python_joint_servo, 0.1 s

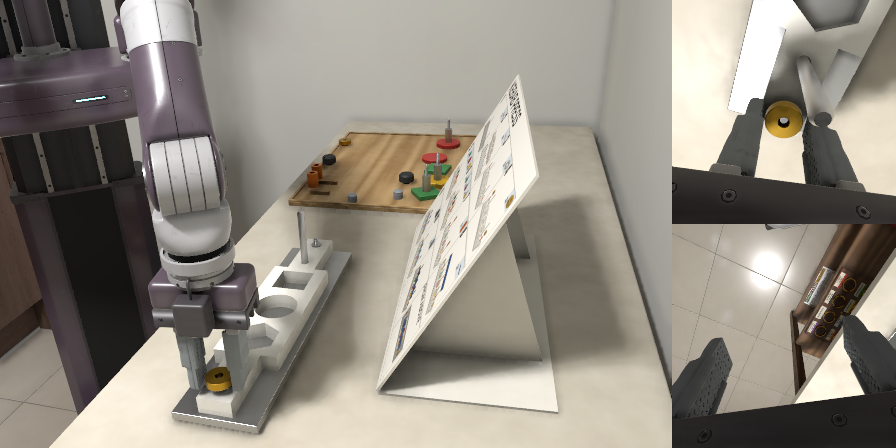R joints -16 3 11 126 0 41 16, 332 -110 310, 0 0 -100, 0 100 0, 94. L joints -3 67 18 51 0 44 -23, 578 158 53, -1 0 -100, 45 89 0, 35. Torso joints 839. Base. Camera 1120 123 465, -86 28 -42, 33 94 -6
right.servo_j([-0.283, 0.047, 0.193, 2.192, -0.002, 0.710, 0.285])
right.gripper.move(0.094)
left.servo_j([-0.059, 1.177, 0.322, 0.884, 0.002, 0.764, -0.410])
left.gripper.move(0.035)
torso.move(0.839)
base.move(0.000, 0.000, 0.000)

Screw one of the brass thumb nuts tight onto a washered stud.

left.servo_j([-0.058, 1.176, 0.322, 0.886, 0.008, 0.761, 0.082])
